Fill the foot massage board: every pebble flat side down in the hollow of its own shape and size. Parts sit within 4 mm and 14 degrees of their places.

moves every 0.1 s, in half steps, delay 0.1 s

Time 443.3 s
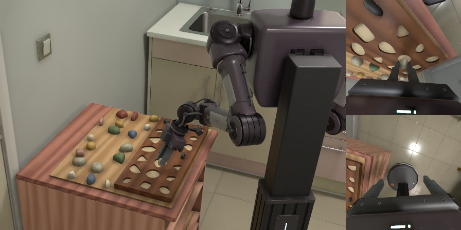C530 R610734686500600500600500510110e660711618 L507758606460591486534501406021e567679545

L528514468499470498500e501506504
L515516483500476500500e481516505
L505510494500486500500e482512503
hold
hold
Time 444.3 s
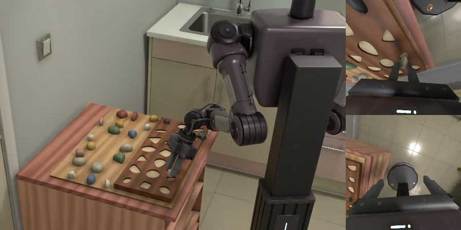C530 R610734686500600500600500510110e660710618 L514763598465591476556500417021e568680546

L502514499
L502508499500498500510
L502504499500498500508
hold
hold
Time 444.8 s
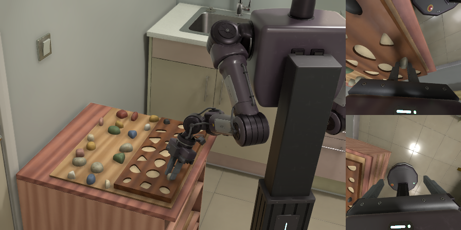C530 R610734686500600500600500510110e660710618 L514767598466591476557500418021e569681547

hold
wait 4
L502500499
L502502499
hold
hold
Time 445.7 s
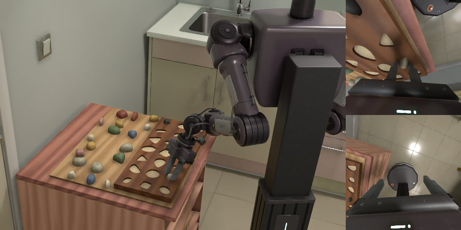C530 R610734686500600500600500510110e660710618 L514768598466591476557500418029e569681547

hold
L499482498
L496468501500502500500
L474466509502512499500
L453472518502518499500e475494487
L464482512500514500500e455490481
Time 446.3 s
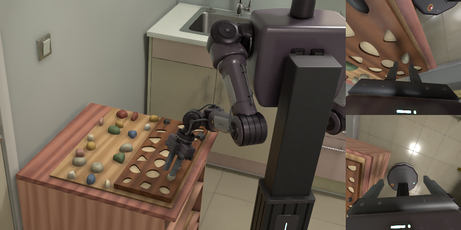C530 R610734686500600500600500510110e660710618 L510762600465591478552500415029e565680545

Le441482472
Le438476472
L502500499e442476477
Le448472482
Le452472484
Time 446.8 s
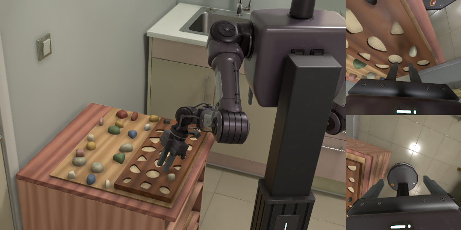C530 R610734686500600500600500510110e660711618 L506760601464591480549500413029e551675540

L498498501502502499517e451466482
L473498513502516499500e491474484
L438498525502534496500e583516512
L424498533502544496500e625554545
L423498531502550496500e604570569
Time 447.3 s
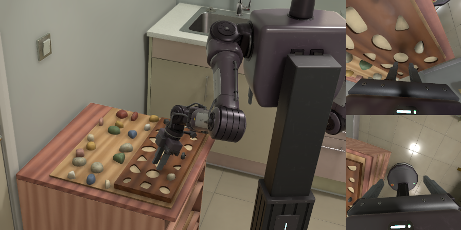C530 R609734686500600500600500510110e660711618 L499760605463592485537500407029e554673539

L447500523502536496500e559554558
Le522522526
L497498500
L500498497
hold
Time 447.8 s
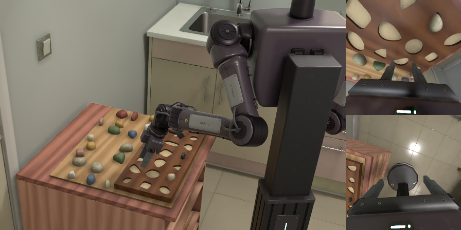C530 R609734686500600500600500510110e660711618 L488760610463593495514500401046e569684550

L498498501500504500500
L483498508500514500500e494514509
L465500514500526497500e486528521
L445500524500540497500
L429500532499550496500
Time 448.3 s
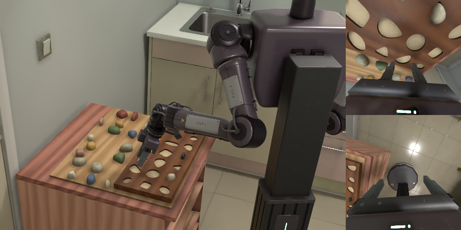C530 R610734686500600500600500510110e660711618 L484760611463593499503500400046e567687552

L415500537500556493500
L409500539500558493500
L406498542498558494500
L406498542496560495500
L408498541496560495500
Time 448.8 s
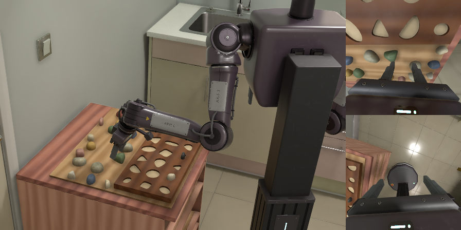C530 R609734686500600500600500510110e660711618 L460761622472595515453500412046e544701567

L410498541496558495500
L409496542495558496500
L412498540495558496500
L426504534496552498500
L443508524497544500500
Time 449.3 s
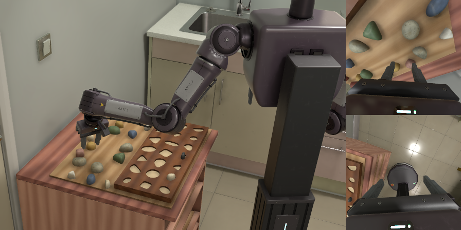C530 R609734686500600500600500510110e660711617 L435761635488597523413500451046e507692579

L466512511497532500500
L486514501498518501500
L498510497500508503500
hold
hold
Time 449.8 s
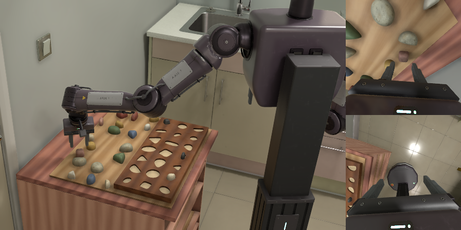C530 R610734686500600500600500510110e660711617 L425764639494597524403500476046e495684588

hold
hold
hold
L504496499
hold
hold
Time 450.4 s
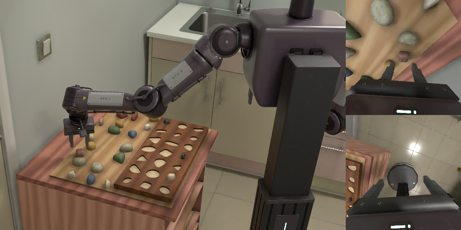C530 R609734686500600500600500510110e660711617 L426764639493597523403499475046e495684587

L503512498
L503526498500502497500
L503528498
L502522496
L503516498
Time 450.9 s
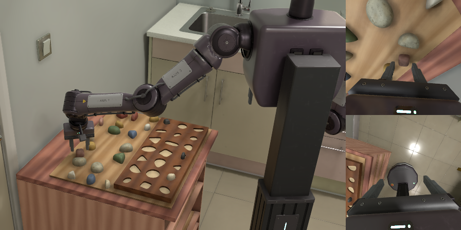C530 R609734686500600500600500510110e660711617 L426770639495597524403501476046e495684589

L503508498500500500480
L502504499
hold
hold
L503498498
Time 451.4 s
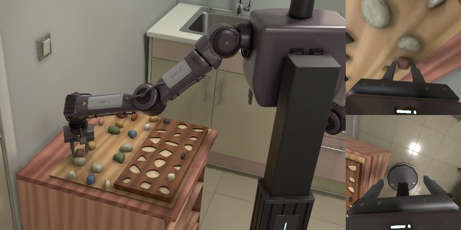C530 R610734686500600500600500510110e660711617 L426772638495597524403501476034e495684591

hold
hold
L503498498500500500495
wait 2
L502482499500500503500
L505464496
L517446489501504502500
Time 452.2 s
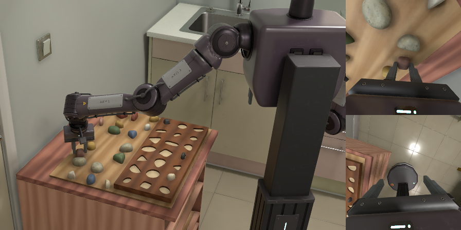C530 R609734686500600500600500510110e660711617 L426770638494597523403500476031e495684588

L536438478502510499500
L557450459500516500500
L576468444500522500500e539498422
L585484437500524500500e538478408
L590494436500526497500e540472411
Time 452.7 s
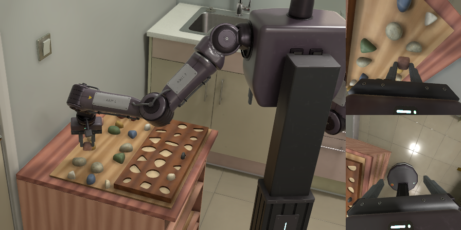C530 R610734686500600499600500510110e660711617 L439758628497597524401499490031e504683569

L591500438500526497500e552484427
L589500439502526499500
L588498437500526500500
L588498437500526500500
L588498437500526500500
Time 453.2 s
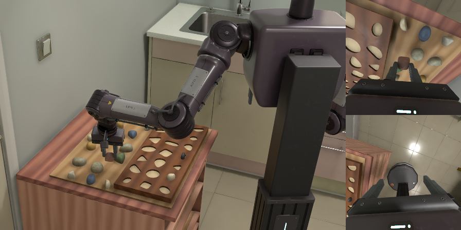C530 R610734686500600500600500510110e660711617 L463758611503597524401500514031e521679550

L585498437500526500500
L587500436500526500500
L585500440502526499500
L575502447500524500500
L561506458500520500500
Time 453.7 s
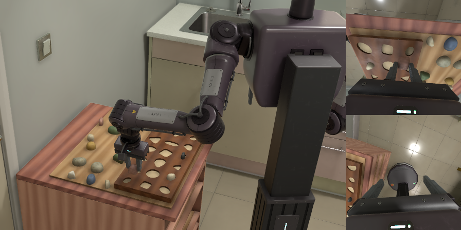C530 R610734686500600500600500510110e660711618 L486758594509597523408499538031e541673539

L541512471499514498500
L521514484499510498500e514502499
L510510493
hold
hold
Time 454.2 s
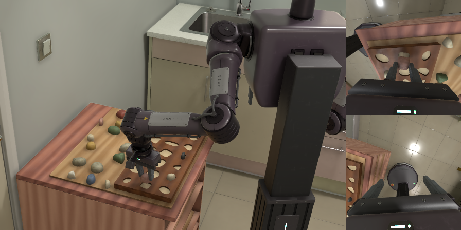C530 R609734686500600500600500510110e660711618 L493761589512597521412500548031e545672538

hold
L502510499
L501522502
L501524502
L500520500
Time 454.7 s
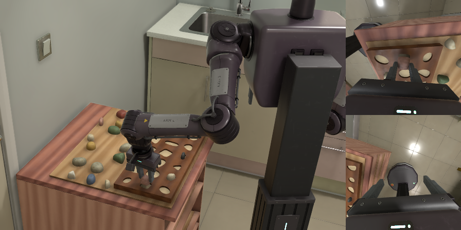C530 R610734686500600500600500510110e660711618 L493764589512597521412500547031e545673539

L502516499
L502510499501500502510
L502504499501500502508
hold
hold
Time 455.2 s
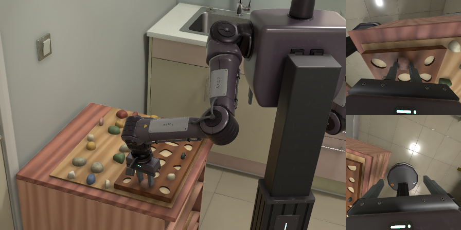C530 R610734686500600500600500510110e660711618 L493768589511597522412500548041e545674540

hold
hold
hold
hold
L502480499
L501464502
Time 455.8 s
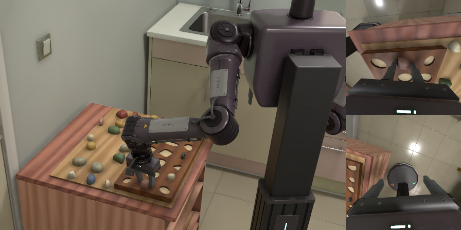C530 R610734686500600500600500510110e660711618 L493767589511597522412500547039e545674540

L493460518500498500500
L482464539502494499493
L467478568503492498500
L455492590503490498500
L450498596503488498500e417520533
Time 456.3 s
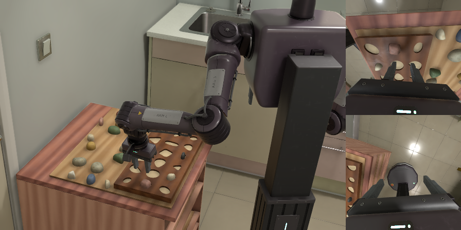C530 R610734685500600500600500510110e660711618 L486759603511597524409500542032e535676543

L451498598506486498500e420514536
L453498596506486498500e430522546
L453496596504488499500e426514549
L453496596506488501500e422502550
L452498595506486501500
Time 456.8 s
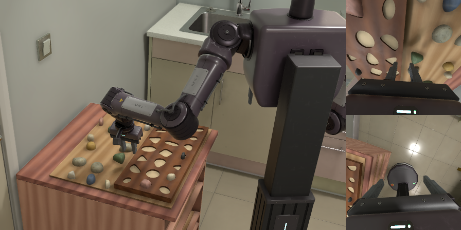C530 R610734686500600500600500510110e660711618 L474759628510595529405500532032e518680553

L452498595506486498500
L453496596506488498500
L453496596506488501500
L452496595506486501500
L452496595504486499500
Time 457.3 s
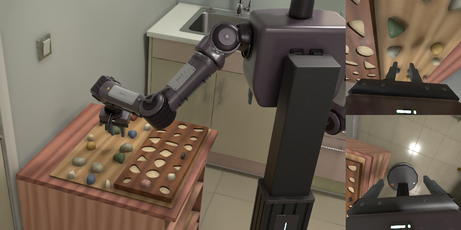C530 R609734686500600500600500510110e660711617 L461759655507594534402500520032e502683571

L452496595504486499500
L452496595506488501500
L452496595506488501500
L453496596506486501500
L455496592506486501500
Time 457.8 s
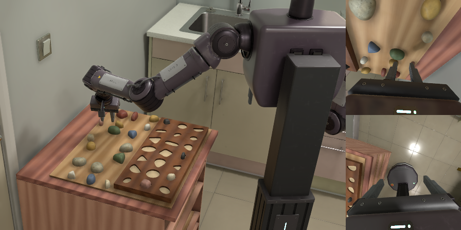C530 R609734686500600500600500510110e660711617 L446759685503592539400501505032e491682601

L462502579506488501500
L471510560504490502500
L487518533504492502500
L499522508501494502500
L503514498
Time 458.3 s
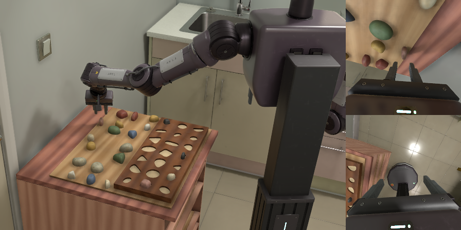C530 R609734686500600500600500510110e661711617 L439764698499591542400500497032e491680618

hold
hold
hold
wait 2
L504496495
hold
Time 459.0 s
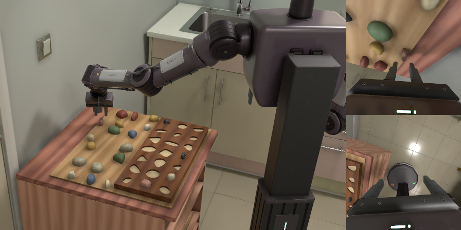C530 R610734686500600500600500510110e661711617 L439764698498591542400500496032e491680618

hold
hold
L504510499
L504522499
L504526499
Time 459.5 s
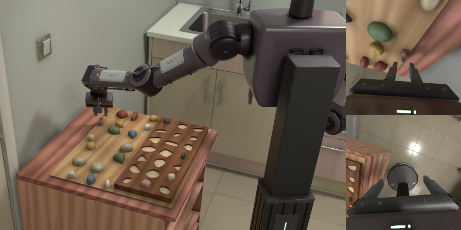C530 R610734686500600500600500510110e661711617 L439766698499591542400500496032e492681619

L503522498
L504516495
L503508498501500502479
L503502498
L503500498
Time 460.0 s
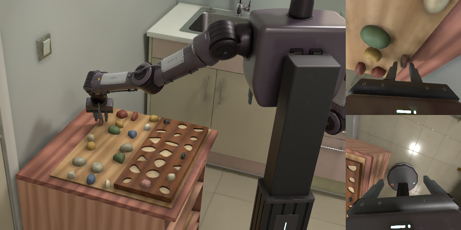C530 R609734686500600500600500510110e661711617 L439771698498591542400500497032e493681622

L503498498
hold
hold
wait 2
L505482496
L508464497500502500500
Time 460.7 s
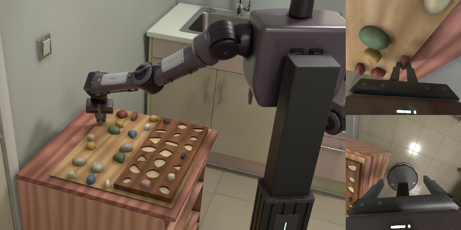C530 R609734686500600500600500510110e661711617 L439771698498591542400500497017e493681621

L518446494500512500500
L536438488500524500500
L564448479502540499500e494502459
L588466473502554499500
L599484472500562500500
